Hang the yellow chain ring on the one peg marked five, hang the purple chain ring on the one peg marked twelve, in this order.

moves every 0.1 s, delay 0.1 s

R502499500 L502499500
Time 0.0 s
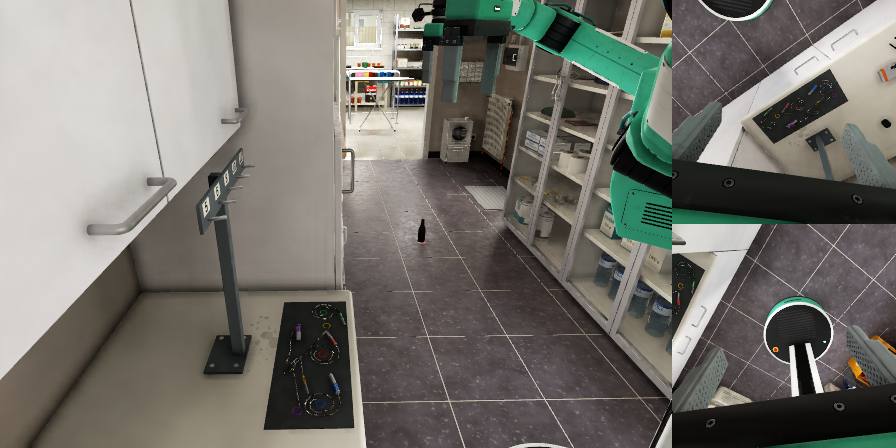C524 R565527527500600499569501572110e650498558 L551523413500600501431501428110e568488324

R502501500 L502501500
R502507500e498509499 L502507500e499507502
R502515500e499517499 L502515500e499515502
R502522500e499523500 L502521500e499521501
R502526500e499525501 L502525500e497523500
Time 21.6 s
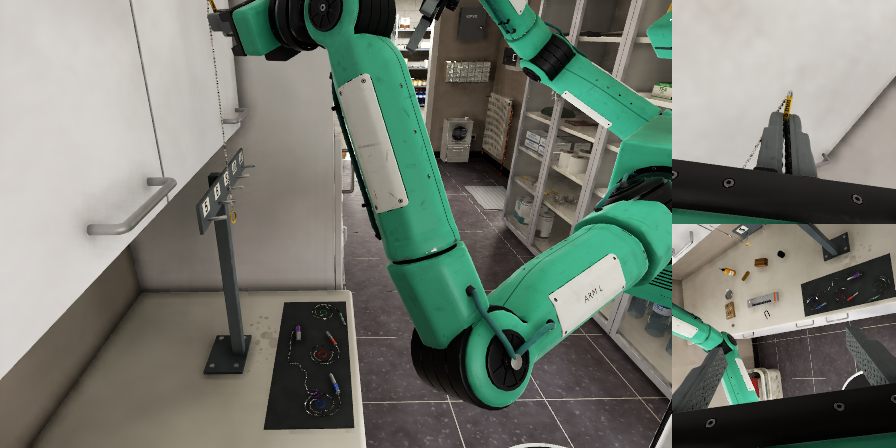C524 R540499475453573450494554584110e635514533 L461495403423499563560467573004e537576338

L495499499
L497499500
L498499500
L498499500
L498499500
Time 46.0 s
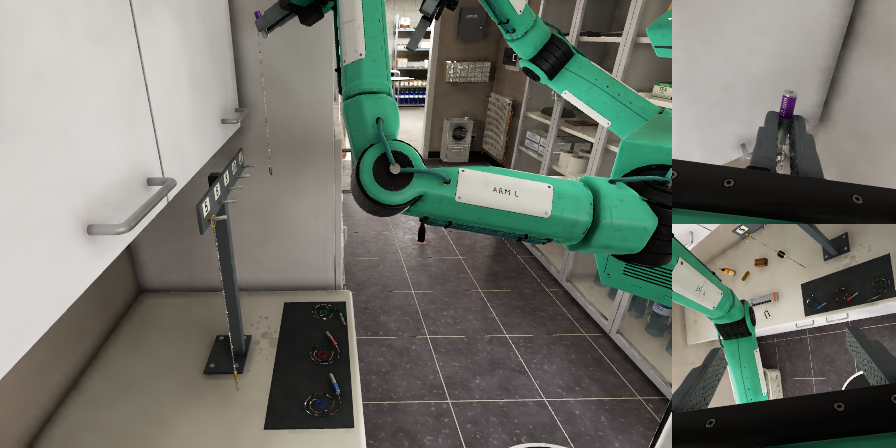C524 R540499475453573450494554584110e635513534 L466495470419544539549515586011e520548397

hold
hold
hold
hold
hold
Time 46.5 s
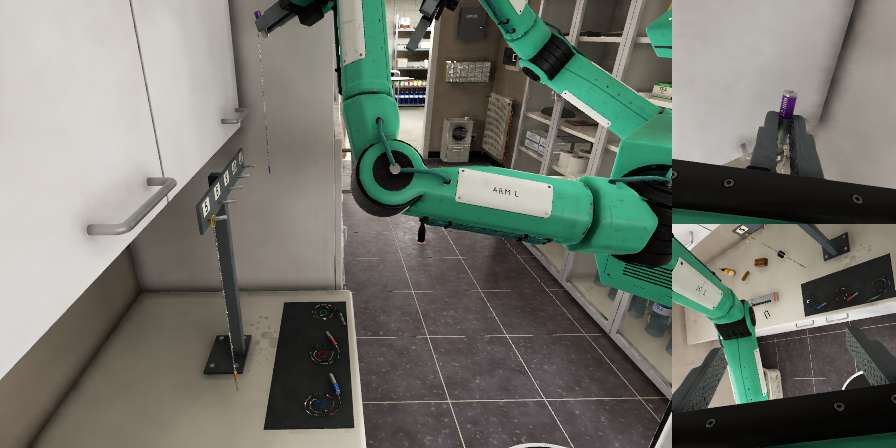C524 R540499475453573450494554584110e635513534 L466495469419544539549515586011e520548397

hold
hold
hold
hold
hold
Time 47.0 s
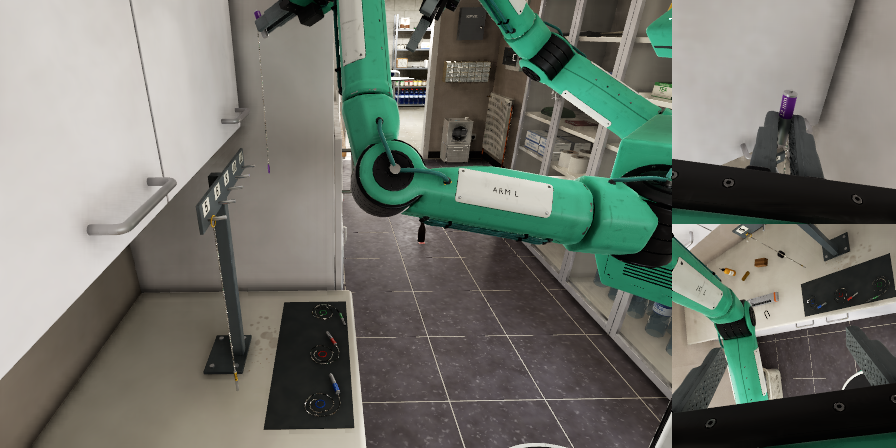C524 R540499475453573450494554584110e635513534 L466495469419544539549515586011e520548397

hold
hold
hold
hold
hold
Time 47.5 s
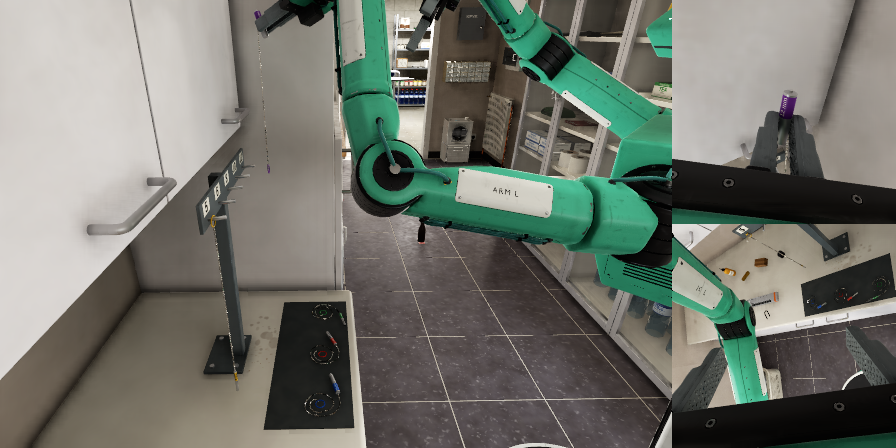C524 R540499475453573450494554584110e635513534 L466495469419544539549515586011e520548397

hold
hold
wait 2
L495497500
L488497501
L487496501
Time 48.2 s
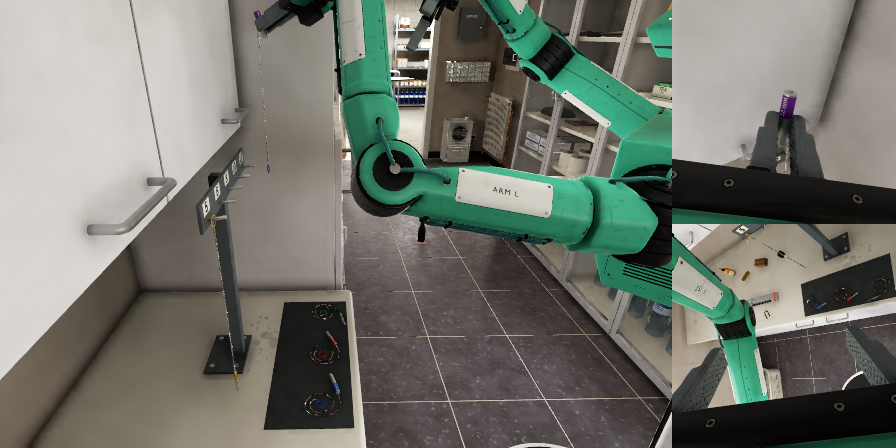C524 R540499475453573450494554584110e635513534 L465495469419544539549516586011e520548397

L490496500
L495496498
L499497498
L503497498
L505498499
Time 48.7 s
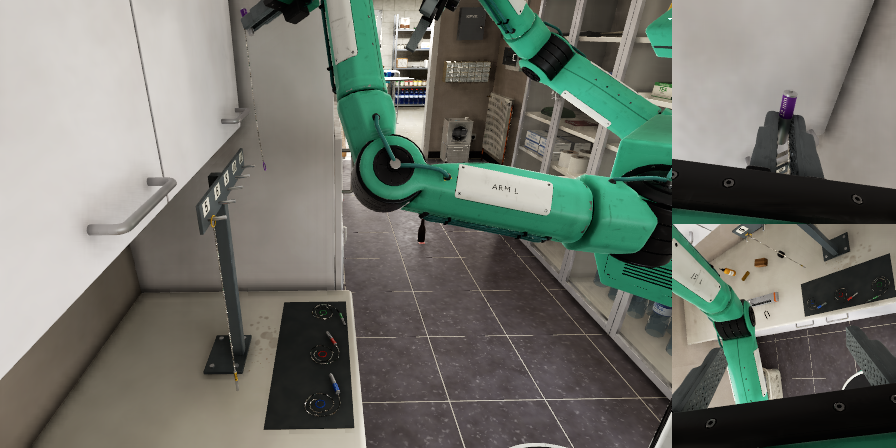C524 R540499475453573450494554584110e635513534 L459494469419544539549516586011e521546398

L506498500
L507498500
hold
hold
hold
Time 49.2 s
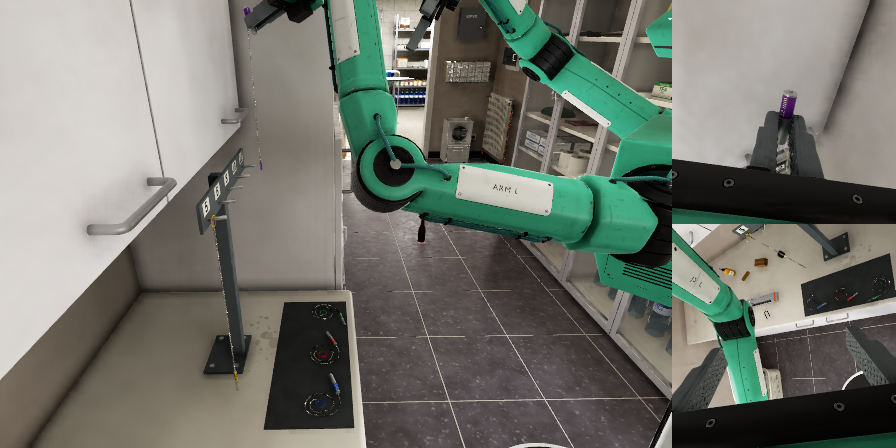C524 R540499475453573450494554584110e635513534 L461494469419544539549516586011e521547398

hold
hold
hold
hold
hold
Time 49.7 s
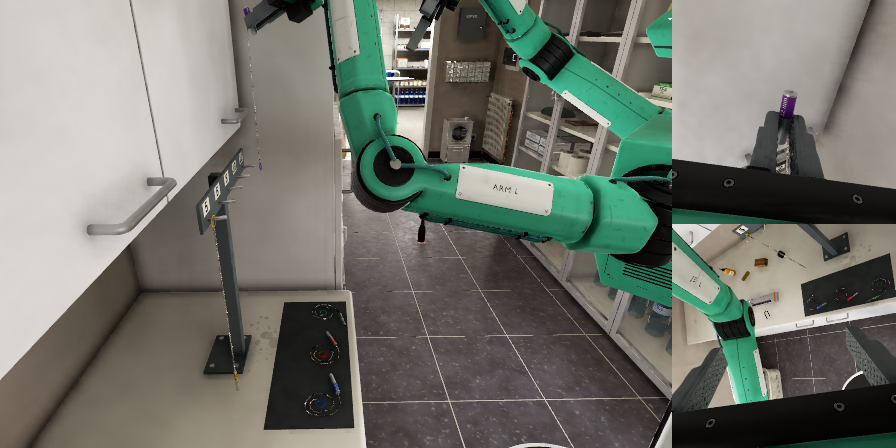C524 R540499475453573450494554584110e635513534 L461494469419544539549516586011e521547398

hold
hold
hold
L502499500
L496499500
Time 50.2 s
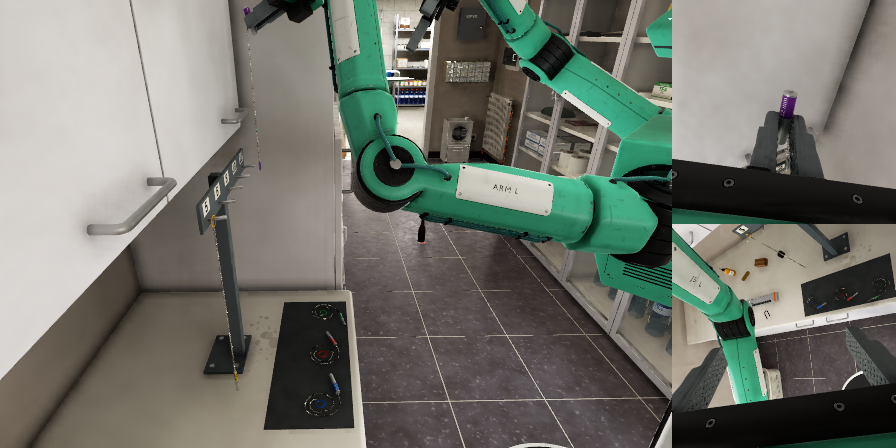C524 R540499475453573450494554584110e635513534 L461494469419544539549516586011e521547398

L491499500
L491498500
L494498500
L496498500
L497499500
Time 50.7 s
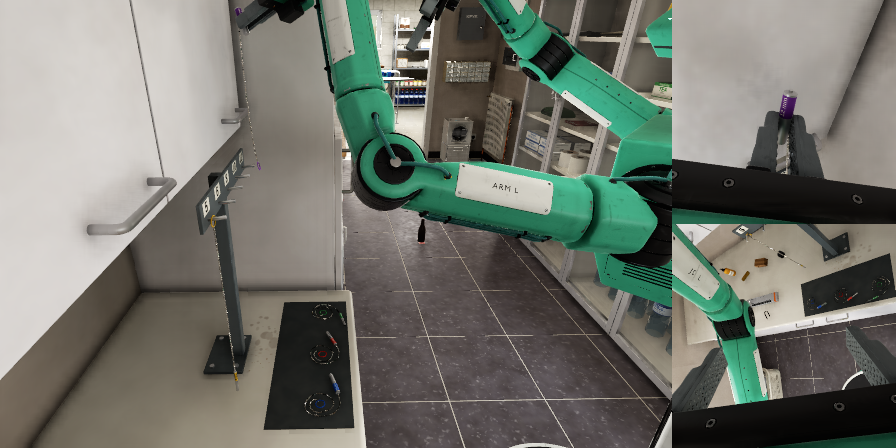C524 R540499475453573450494554584110e635513534 L457494469419544539549515586011e521546398

L498499500
L498499500
L497499500
L497499500
L498499500
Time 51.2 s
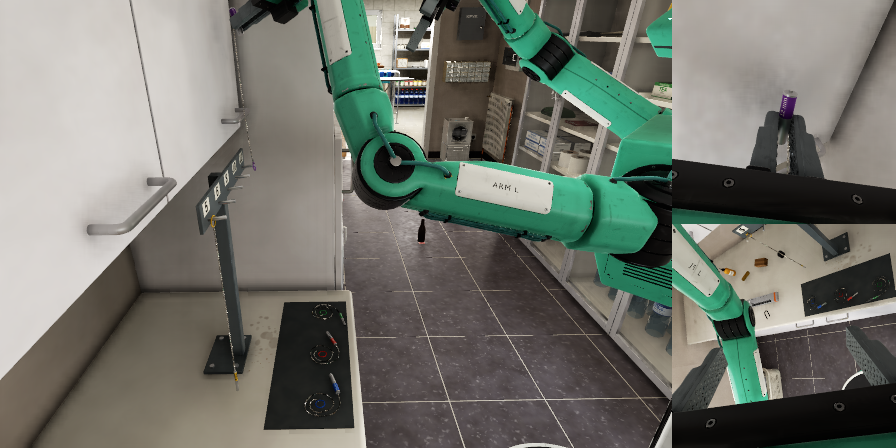C524 R540499475453573450494554584110e635513534 L454494469419544539549516586011e521546399

L499499500
L501499500
L504499500
hold
L504499499
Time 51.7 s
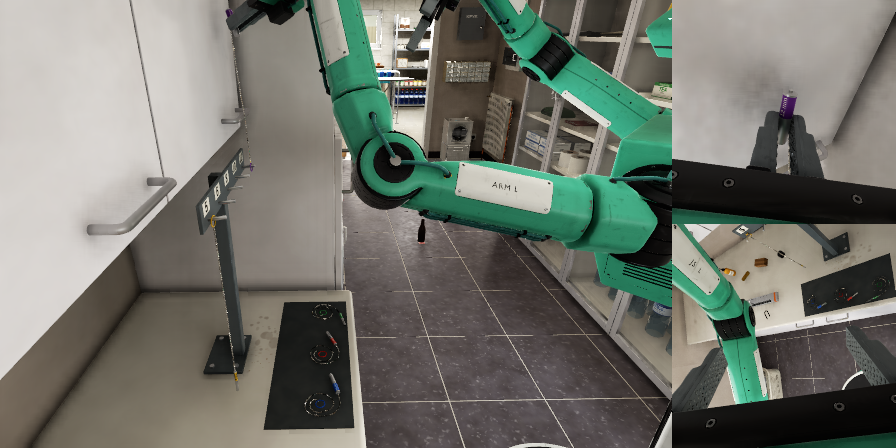C524 R540499475453573450494554584110e635513534 L453494469419544539549516586011e521546399

L504499499
L504498500
L504498500
hold
hold
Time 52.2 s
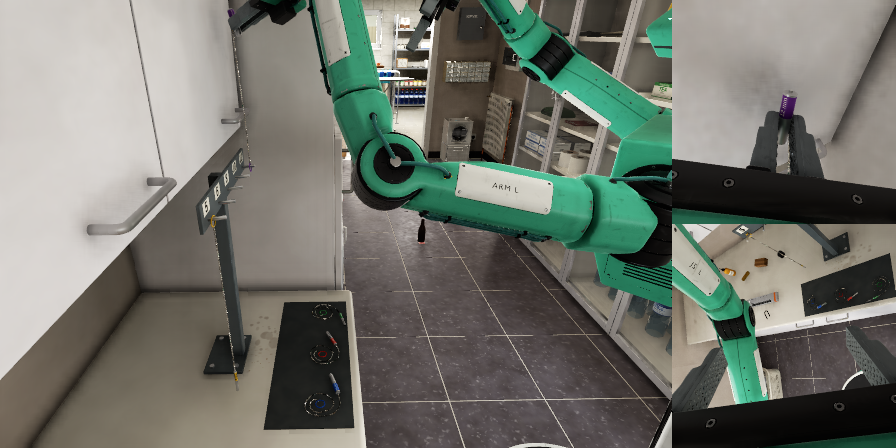C524 R540499475453573450494554584110e635513534 L454494469419544539549516586011e521546398

hold
L500499500
L499499500
L498500500
L499502500
L501505499
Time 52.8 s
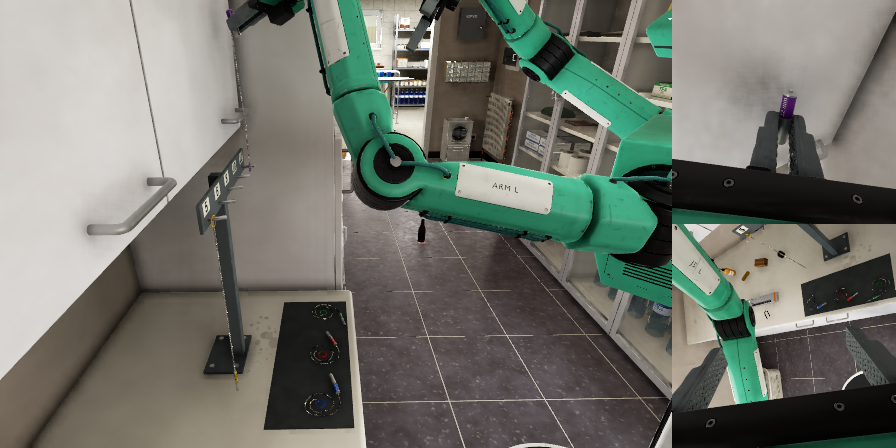C524 R540499475453573450494554584110e635513534 L452495469419544539549516586011e521546399

L503507496
L505508491
L507509486501500500500
L508513484
L509517484501500500500
